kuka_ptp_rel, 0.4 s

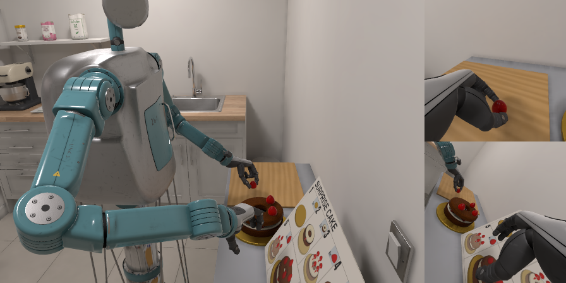R joints -2 64 -20 110 -80 34 126, 383 -262 187, 20 27 -94, 55 77 34, 68, tips 15 5 124, 21 89 125, 4 89 125. L joints -1 41 -39 103 -18 -47 120, 410 258 52, 39 -41 -82, -72 -70 0, 12, tips 15 -29 124, 15 -68 125, 6 -44 68. Torso joints 523. Base. Camera 381 -948 716, -10 93 -37, 100 9 -4

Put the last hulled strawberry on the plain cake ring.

R: PTP_REL {A1 0.03, A2 -0.03, A3 0.01, A4 -0.08, A5 0.07, A6 0.06, A7 -0.08}
R: GRIP(68.7)
L: PTP_REL {A1 2.91, A2 4.43, A3 -0.25, A4 15.28, A5 8.03, A6 -12.10, A7 -5.77}
L: GRIP(0.0)
